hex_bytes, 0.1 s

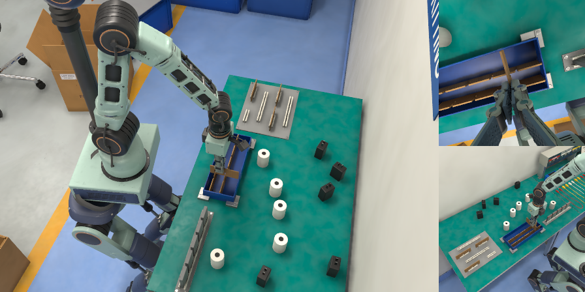R -2 1107 786, 1 100 1, -29 1 -96, 2. Base. Camera 2000, 0 79 62, 100 0 0

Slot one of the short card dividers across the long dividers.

80181A7F9800800800FFF800800800
